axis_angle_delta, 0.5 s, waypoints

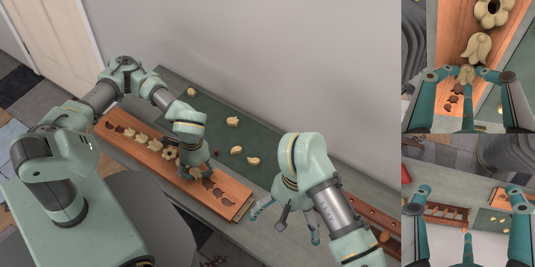R 413 -183 251, 0 0 -100, 0 100 0, 142, tips 0 -82 147, 71 41 147, -71 41 147. L 368 144 39, 0 0 -100, 46 89 0, 34, tips 0 24 146, 22 -13 146, -22 -13 146. Base. Camera 67 -439 1134, 29 51 -81, 82 -57 -7

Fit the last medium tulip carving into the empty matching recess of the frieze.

right position: 0.0 0.0 0.0; rotation: -1.00 0.08 0.02 0.1
left position: 0.1 0.0 0.8; rotation: 0.06 0.10 0.99 0.2; gripper: 4.4; thumb: 0.0 0.5 0.0; index: 0.5 -0.2 0.0; middle: -0.4 -0.2 0.0
base: 0.0 0.0 0.0
